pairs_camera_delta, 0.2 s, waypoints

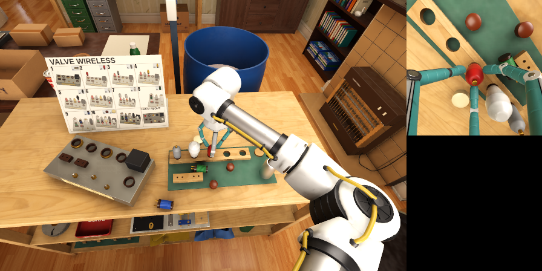R 35 47 721, -5 60 80, -91 31 -29, 33, tips 0 -23 199, 20 12 200, -20 11 200. Base. Camera 674, 4 -60 -80

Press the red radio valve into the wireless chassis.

position x=-1 y=+3 z=+3 rotation rx=+0.1 ry=-0.1 rz=+0.0 grip=-10 thumb thumb_x=+0 thumb_y=+5 thumb_z=+0 index index_x=-4 index_y=-2 index_z=+0 middle middle_x=+5 middle_y=-3 middle_z=+0 | base forward=+0 left=+0 turn_left=+0.0
